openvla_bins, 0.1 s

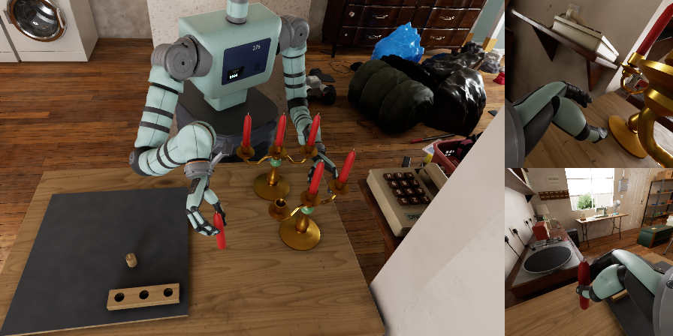R -74 126 691, 57 80 17, -58 54 -61, 12, tips 13 25 104, 18 50 105, 4 51 106. L 211 51 999, -42 80 -43, -91 -34 25, 53, tips 13 -6 104, 18 -71 106, 3 -72 106. Base. Camera 790, 7 -70 -71

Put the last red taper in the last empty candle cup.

143 116 129 129 122 122 0 127 127 129 128 128 128 128 128 128 128 128 128 128 128 128 169 128 128 128 128 128 128 128 128 128 128 128 128
